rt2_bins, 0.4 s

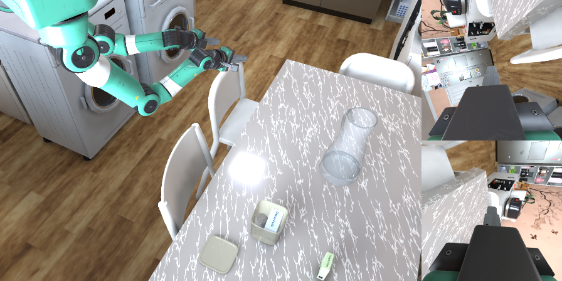R 610 -223 285, 90 1 -43, 43 -1 90, 0. L 612 -70 287, 90 -2 -43, -43 0 -90, 0. Base. Camera -268 -987 1115, 45 49 -75, 74 -68 0

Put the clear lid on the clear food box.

0 128 128 128 128 128 128 255 128 128 128 128 128 128 254 128 128 88
